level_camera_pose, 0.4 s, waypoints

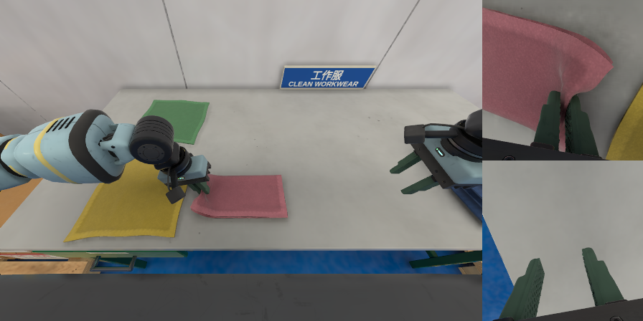R 374 324 197, 0 100 8, 1 -8 100, 42. L -108 421 222, 28 96 0, -96 28 -1, 7. Base. Head 0 52. Camera 1264, 0 79 62, 100 0 0
R594581299500600508501492600042 L473605306528596500404528499007 B500500500 E500500

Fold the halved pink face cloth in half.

R594581299500600509501491600042 L477597306516599500401516499005 E504500
